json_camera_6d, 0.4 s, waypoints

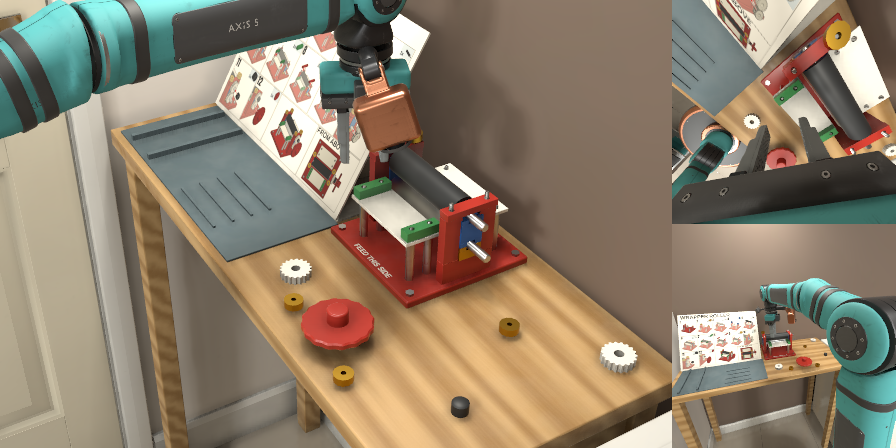R 37 -95 1330, 1 86 52, 100 -5 6, 40. Base. Camera 837, 0 -82 -57
{"arm": {"position": [0.037, -0.095, 1.330], "rotation": [-0.071, -0.514, 0.855, 0.997, -0.045, 0.056], "gripper": 0.040}, "base": [0.000, 0.000, 0.000]}

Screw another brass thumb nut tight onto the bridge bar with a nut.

{"arm": {"position": [-0.055, 0.056, 1.289], "rotation": [-0.232, -0.154, 0.960, 0.966, -0.149, 0.210], "gripper": 0.043}, "base": [0.000, 0.000, 0.000]}
